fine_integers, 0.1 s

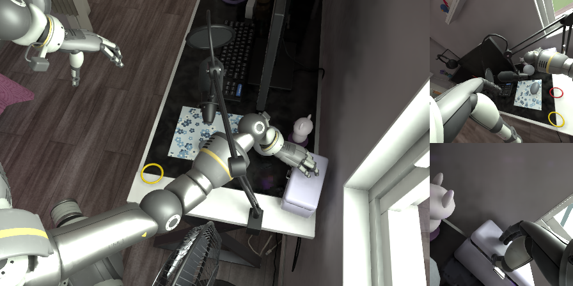R 828 -220 86, 16 -24 -96, 60 -74 29, 32, tips 14 26 103, 16 71 105, 3 70 104, -10 97 97, -23 77 91. L 456 88 415, 0 0 -100, -100 0 0, 81, tips 13 10 103, 18 -89 104, 3 -90 105, -11 -90 102, -24 -88 86. Camera 382 -459 957, 29 42 -86, 83 -56 0
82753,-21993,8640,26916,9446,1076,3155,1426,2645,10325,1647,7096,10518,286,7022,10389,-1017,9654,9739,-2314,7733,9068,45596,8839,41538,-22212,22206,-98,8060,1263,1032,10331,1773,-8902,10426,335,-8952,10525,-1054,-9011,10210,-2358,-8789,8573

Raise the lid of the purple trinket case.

82333,-22373,6243,27374,9613,499,1311,1633,5297,8973,1654,3546,9668,389,5834,10291,-1021,9498,9790,-2304,7173,9260,45975,8706,41232,-22235,22227,-22,8060,1263,1032,10331,1773,-8902,10426,335,-8952,10525,-1054,-9011,10210,-2358,-8789,8573
